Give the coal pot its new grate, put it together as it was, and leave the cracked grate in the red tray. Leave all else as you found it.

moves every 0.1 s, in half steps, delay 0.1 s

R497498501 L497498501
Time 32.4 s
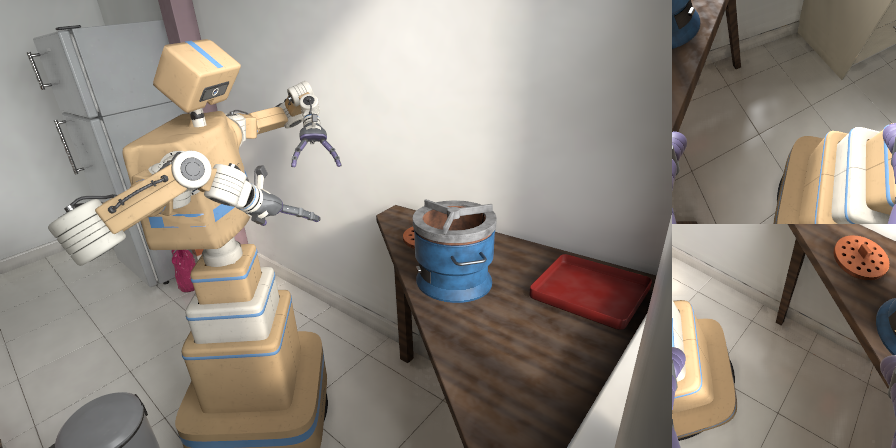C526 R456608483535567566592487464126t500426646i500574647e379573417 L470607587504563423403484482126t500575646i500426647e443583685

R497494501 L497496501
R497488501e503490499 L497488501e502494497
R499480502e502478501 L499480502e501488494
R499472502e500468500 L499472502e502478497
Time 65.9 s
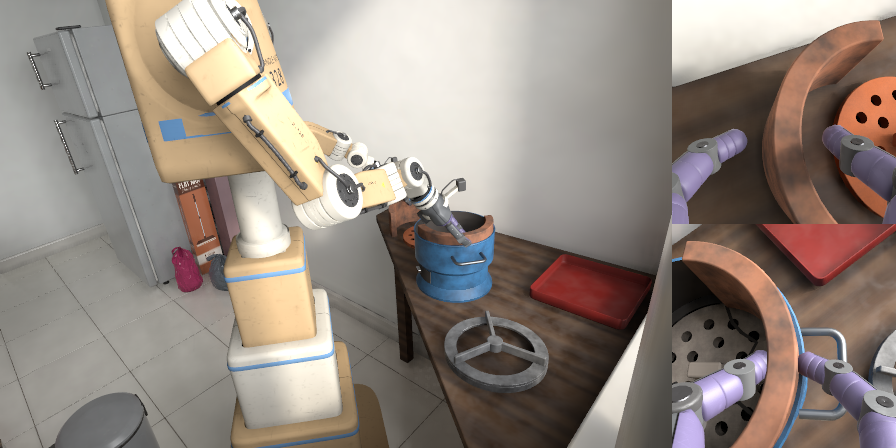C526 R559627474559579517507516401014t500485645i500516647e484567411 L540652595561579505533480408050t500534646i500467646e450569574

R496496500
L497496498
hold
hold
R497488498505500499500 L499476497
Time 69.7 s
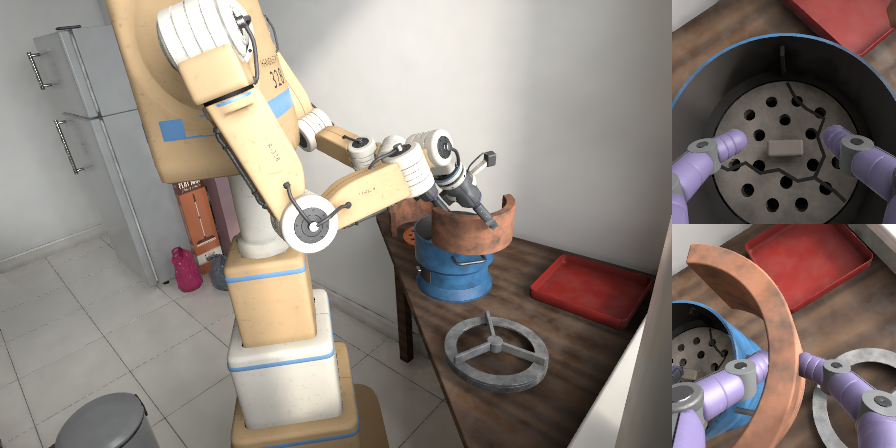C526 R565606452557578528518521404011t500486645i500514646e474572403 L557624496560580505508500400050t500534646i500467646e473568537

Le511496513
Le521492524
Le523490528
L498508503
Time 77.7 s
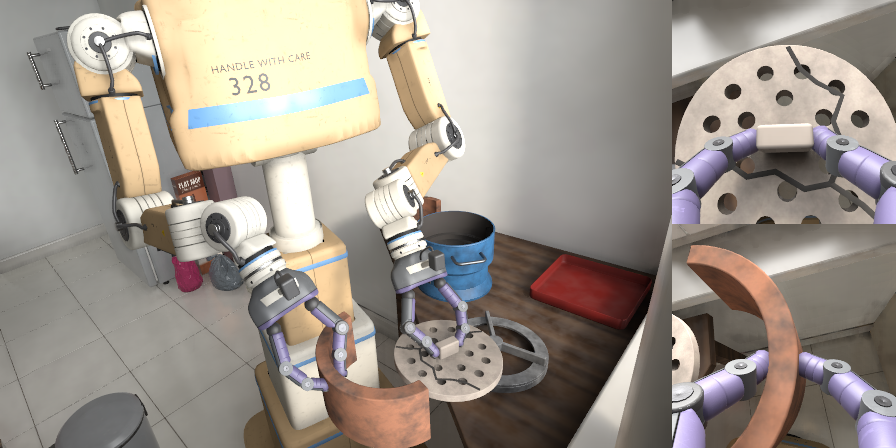C526 R482606353545578456416521450011t500486645i500514646e405572422 L529621382526580446409500458029t500524645i500478646e546568476

L583518572498488499500e551504567
L586520574498488499500e551500567
L586520574500488500500e544496568
L585518572500486500500e535496567
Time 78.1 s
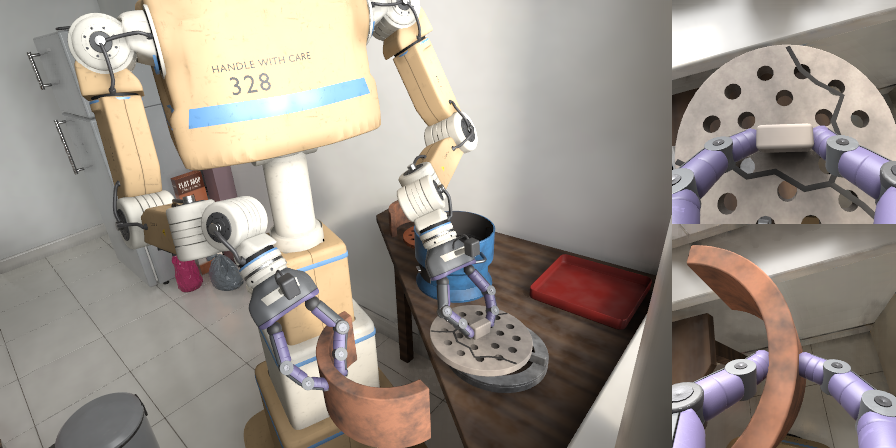C526 R482606353545578456416521450011t500486645i500514646e405572422 L545626395529580447413500452029t500524645i500478646e555569487

L586520574499484497500e530492567
L583520572499484497500e527490560
L584518573501484498500e525486559
L584518573500484500500e523484555
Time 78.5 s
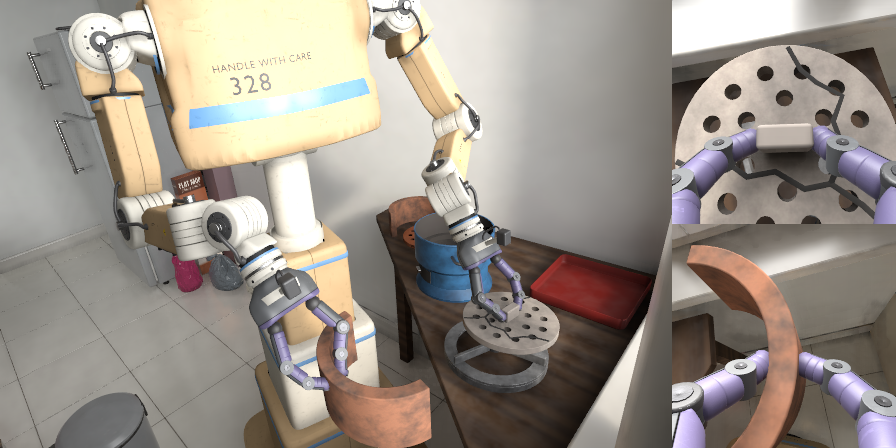C526 R482606353545578456416521450011t500486645i500514646e405572422 L563631410535579450418500443029t500524645i500478646e561567502

L586520574500484500500e521482554
L586518574499482497500e519480546
L584518571499484497500e508486545
L585518572501484498500e498490543
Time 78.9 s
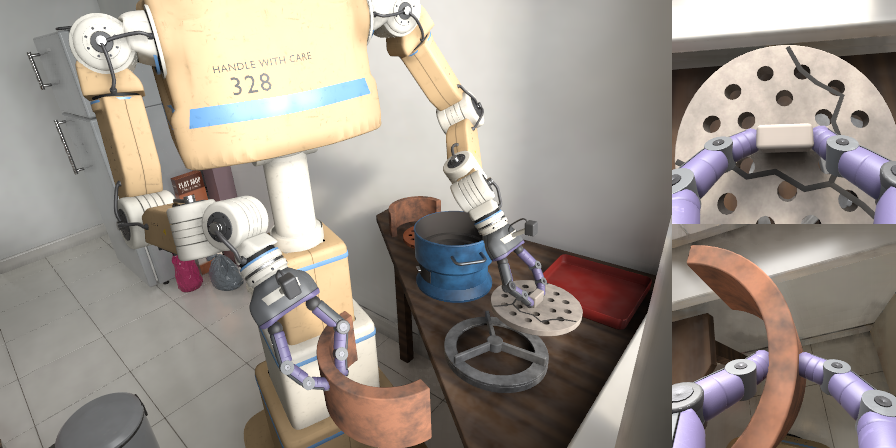C526 R482606354545578456416521450011t500486645i500514646e405572422 L581636425541579455425500434029t500524645i500478646e566563514

L581518571500484500500e488496540
L583516572498484499500e492494533
L583518575499484497500e491498527
R496494502 L584518573501486498500e494498518
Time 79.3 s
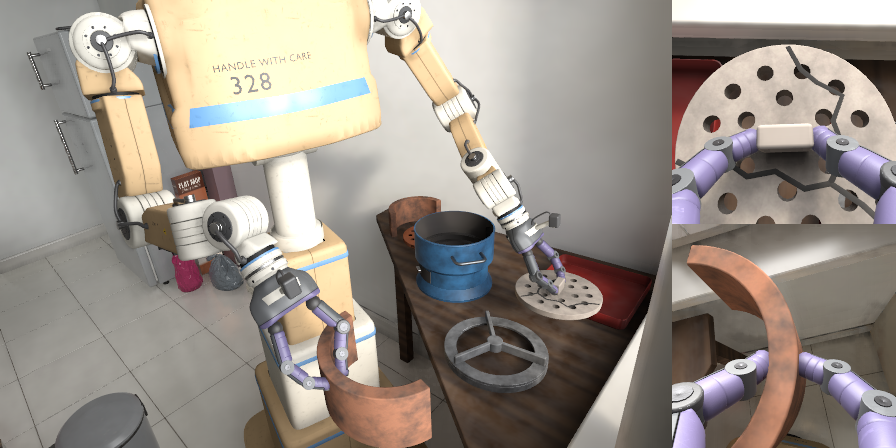C526 R482606354545578456416521450011t500486645i500514646e405572422 L600641440546579460433500426029t500524645i500478646e565561523

L583518572501486498500e491502511
L584520573501486498500e501500503
L583524572501488498500e510498494
L581530571500490500500e516500481
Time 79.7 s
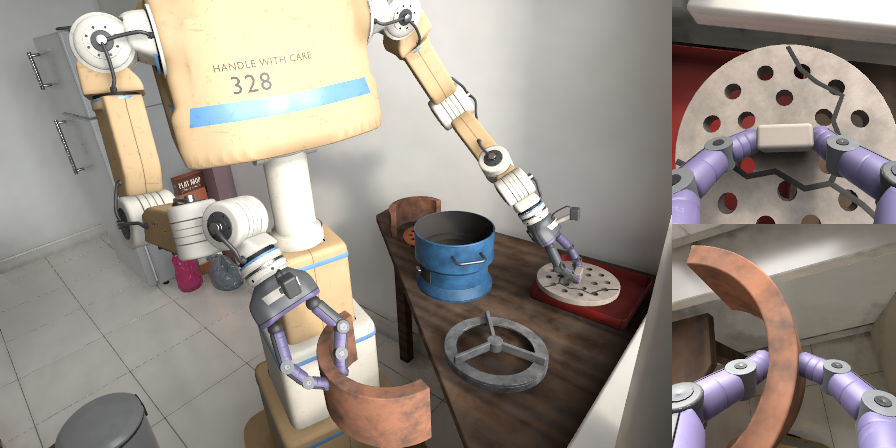C526 R482606354545578456416521450011t500486645i500514646e405572422 L618646455550579465441501419029t500524645i500478646e564561526

L573536564498490499500e518502466
L553552548
L527560525501496498500
L507552509
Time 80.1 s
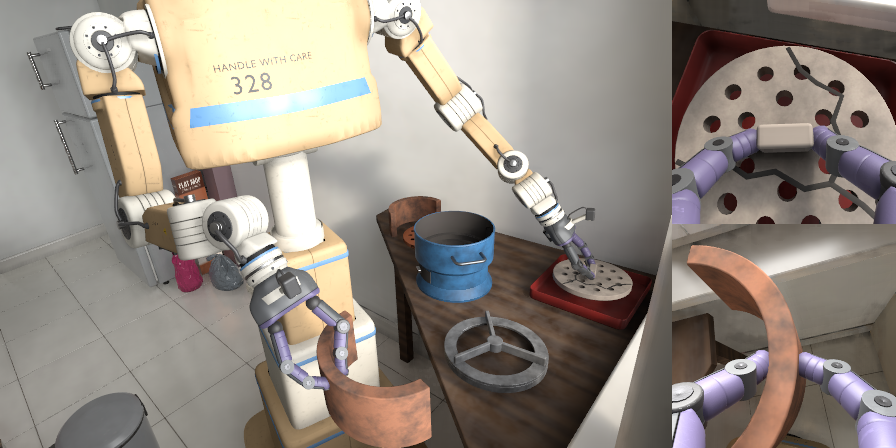C526 R482605354545578456416521450011t500486645i500514646e405572422 L634656468552579467446500416029t500524645i500478646e567561520

L497528501
L496510500
L495500501
hold
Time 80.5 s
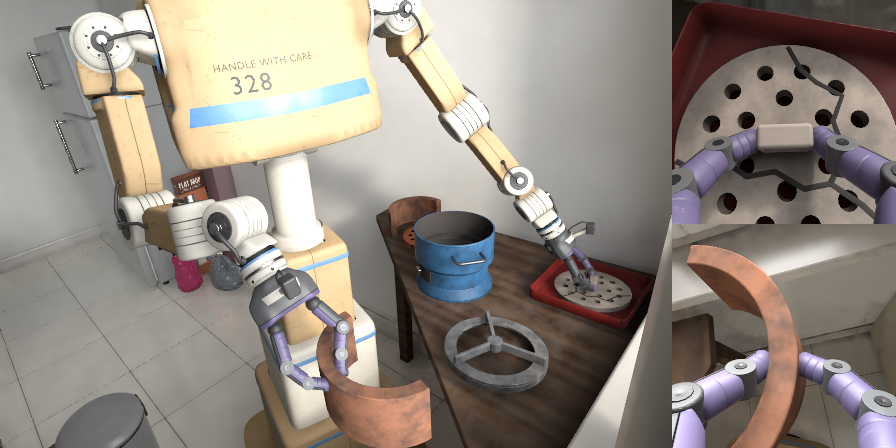C526 R482606353545578456416521450011t500486645i500514646e405572422 L635664469553579468447501415029t500524645i500478646e566564507

hold
L497492501500500500500
hold
hold
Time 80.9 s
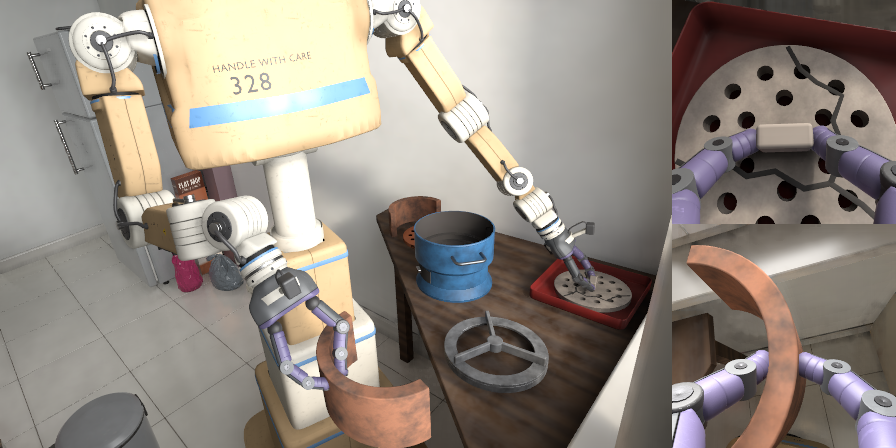C526 R482606354545578456416521450011t500486645i500514646e405572422 L635664469552579468447501415029t500524645i500478646e566564507

hold
L496492502
Rt500530481i500460475
hold
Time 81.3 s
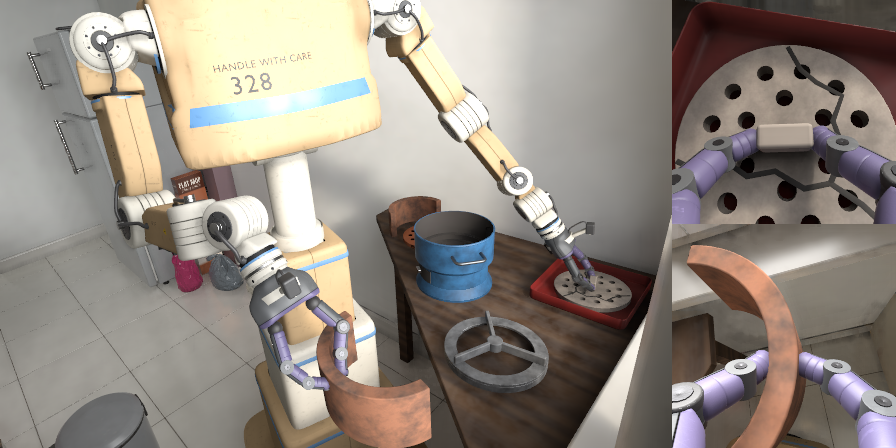C526 R482606354545578456416521450011t500486645i500514646e405572422 L635664469552579468447501415029t500524645i500478646e566564508

hold
L496492502
hold
hold
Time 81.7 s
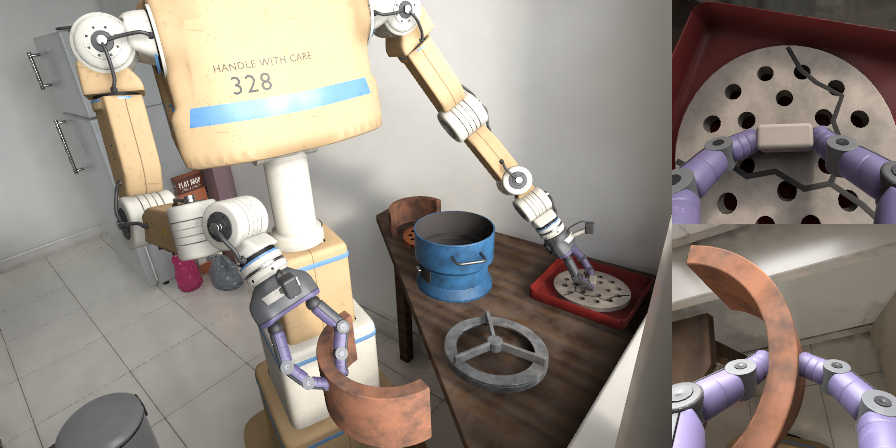C526 R482606354545578456416521450011t500486645i500514646e405572422 L634664469552579468447501415029t500524645i500478646e566564509

L497492501
hold
L497496501t500482494i500527489
L497498501t500498500i500503500
Lt500502500i500498500
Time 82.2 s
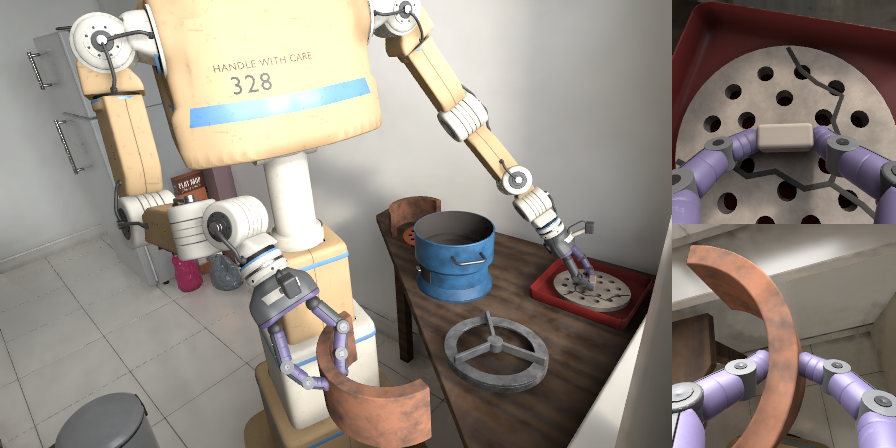C526 R482606354545578456416521450011t500486645i500514646e405572422 L634664469553579468447501415030t500524646i500478646e566564509

Lt500503500i500497500
Lt500508500i500491500
Lt500509500i500490500
Lt500505500i500493500
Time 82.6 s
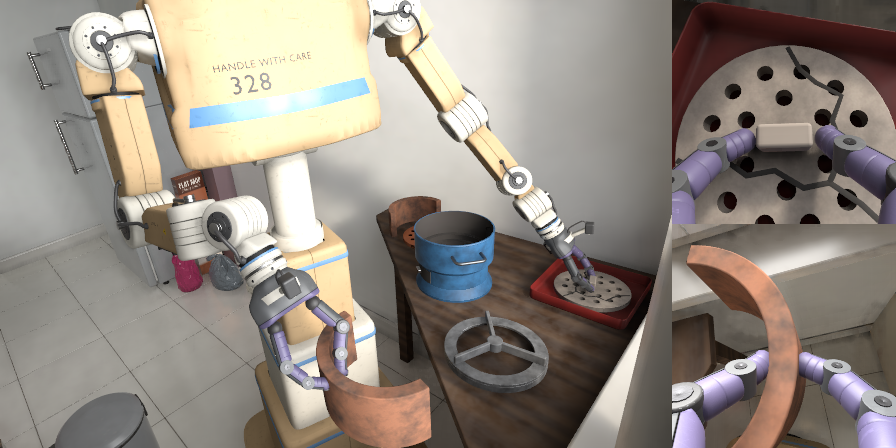C526 R482606354545578456416521450011t500486645i500514646e405572422 L634664469553579468447501415043t500531646i500471647e566564508

hold
L497484501
L497458498
L487434487500504500500
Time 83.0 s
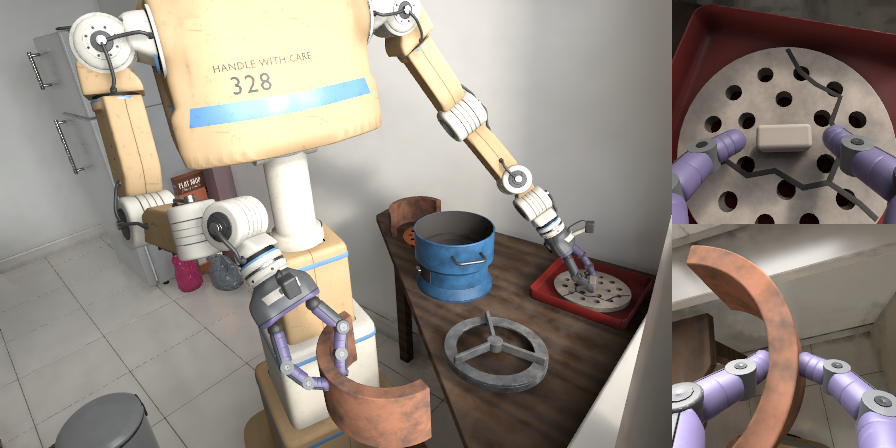C526 R482606353545578456416521450011t500486645i500514646e405572422 L635662469553579468447501415051t500534646i500467647e566564510

L464422470500510500500
L447422452498516499500
L437428442498520499500e507478544
L434432438498522499500e510480529
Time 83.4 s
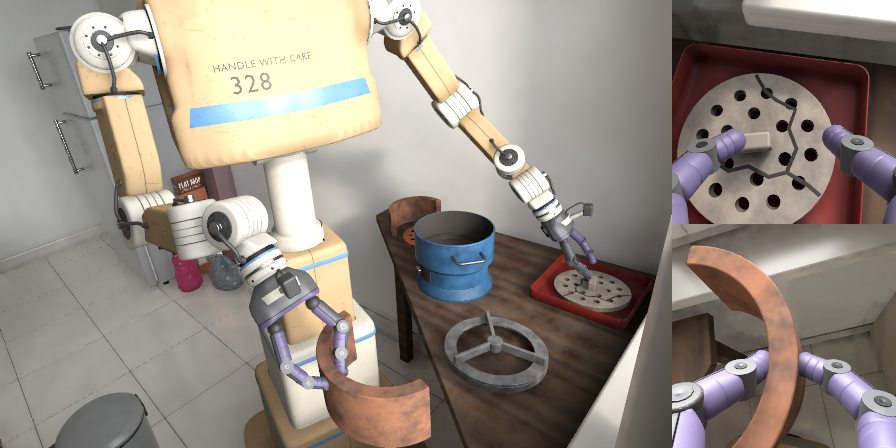C526 R482606354545578456416521450011t500486645i500514646e405572422 L627647461550579464441501419051t500534646i500466647e566560525

L433436437498524499500e512482519
L431438436497526501500
L431440436497528501500
L431442436497528501500
